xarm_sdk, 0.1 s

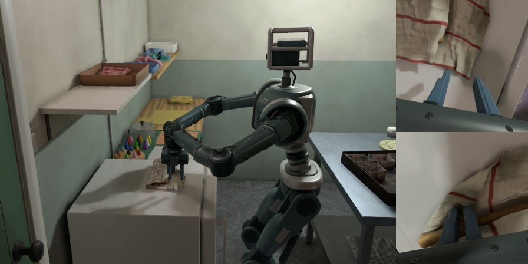R 531 7 14, 0 0 -100, 0 100 0, 11. L 481 188 65, 0 -9 -100, -100 -5 1, 39. Base. Camera 203 1672 773, 12 -94 -32, -99 -12 0
right.set_servo_cartesian([530.5, 6.9, 14.2, -179.9, -0.2, -179.7])
right.set_gripper_position(84)
left.set_servo_cartesian([481.0, 188.2, 64.8, 179.6, -5.3, -87.1])
left.set_gripper_position(305)
base.move(0.0, 0.0, 0.0)

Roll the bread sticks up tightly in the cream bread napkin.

right.set_servo_cartesian([530.1, 9.1, 14.2, -179.9, -0.2, -179.7])
right.set_gripper_position(61)
left.set_servo_cartesian([481.0, 188.2, 64.7, 179.6, -5.3, -87.1])
